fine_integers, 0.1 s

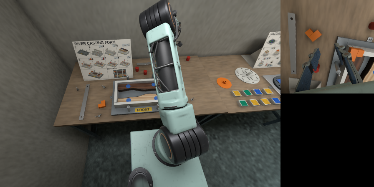R 606 -114 959, -1 0 -100, -91 -42 1, 49. Base. Head -5 58. Camera -11 129 1553, 53 -5 -85, -9 -100 0
60623,-11443,95947,26389,-16867,-99,4901,0,0,0,-856,10110

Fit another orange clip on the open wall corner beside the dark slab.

65975,-13408,95547,28406,-13449,-22,4901,-1,4,0,-849,10109
